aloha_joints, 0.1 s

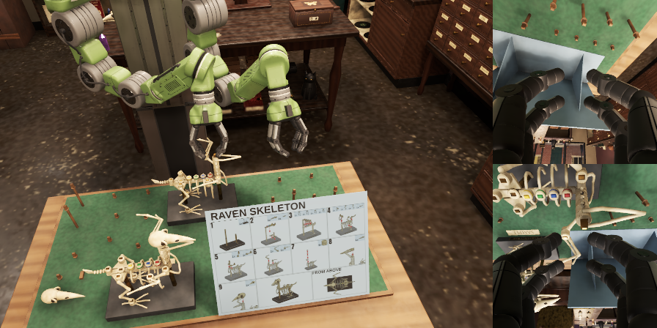R joints -53 5 66 54 103 145 77, 445 169 274, 37 -1 -93, 1 100 -1, 28, tips 19 -22 147, 18 22 146, -18 21 147, -18 -22 147. L joints 31 -19 69 86 134 140 24, 483 401 282, 46 12 -88, -26 97 0, 24, tips 18 20 146, 18 -20 147, -18 -20 146, -18 20 147. Torso joints 842. Base. Camera 1260 201 979, -73 6 -69, 13 99 -4
[0.537, -0.331, 1.204, 1.509, 2.333, 2.447, 0.426, 0.19, 0.018, 0.020, 0.146, 0.018, -0.020, 0.147, -0.018, -0.020, 0.146, -0.018, 0.020, 0.147, -0.933, 0.089, 1.156, 0.945, 1.805, 2.531, 1.342, 0.22, 0.019, -0.022, 0.147, 0.018, 0.022, 0.146, -0.018, 0.021, 0.147, -0.018, -0.022, 0.147, 0.842, 0.000, 0.000, 0.000]

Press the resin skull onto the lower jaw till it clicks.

[0.535, -0.331, 1.205, 1.509, 2.331, 2.448, 0.427, 0.19, 0.018, 0.020, 0.146, 0.018, -0.020, 0.147, -0.018, -0.020, 0.147, -0.018, 0.020, 0.147, -0.844, 0.036, 1.215, 0.967, 1.777, 2.575, 1.304, 0.35, 0.019, -0.031, 0.147, 0.018, 0.031, 0.146, -0.018, 0.031, 0.147, -0.018, -0.031, 0.147, 0.842, 0.000, 0.000, 0.000]
